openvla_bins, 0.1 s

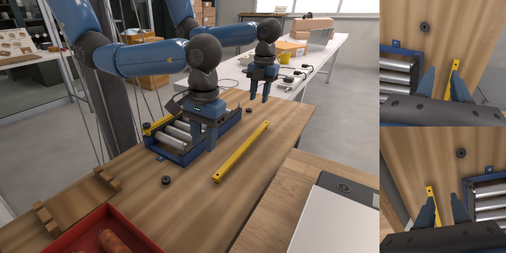R 36 42 541, 3 85 52, -78 -30 55, 34. L 254 -106 769, 4 85 52, 78 30 -55, 34. Base. Camera 435, -4 -85 -52

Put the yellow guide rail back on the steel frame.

136 139 128 128 128 128 94 135 139 128 128 128 128 94 128 128 128
